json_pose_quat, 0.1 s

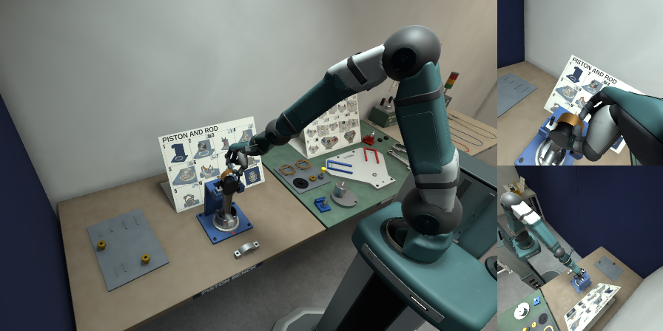R 285 -482 255, 29 3 -96, 0 -100 -3, 6, tips 18 31 106, 18 60 108, 6 44 65. Base. Camera 679 138 856, -47 -64 -61, -84 53 10
{"arm": {"position": [0.285, -0.482, 0.255], "rotation": [0.017, -0.989, 0.000, -0.145], "gripper": 0.006, "thumb": [0.018, 0.031, 0.106], "index": [0.018, 0.060, 0.108], "middle": [0.006, 0.044, 0.065]}, "base": [0.000, 0.000, 0.000]}

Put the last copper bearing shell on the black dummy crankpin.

{"arm": {"position": [0.285, -0.482, 0.246], "rotation": [0.023, -0.989, 0.001, -0.143], "gripper": 0.002, "thumb": [0.018, 0.033, 0.105], "index": [0.019, 0.056, 0.106]}}
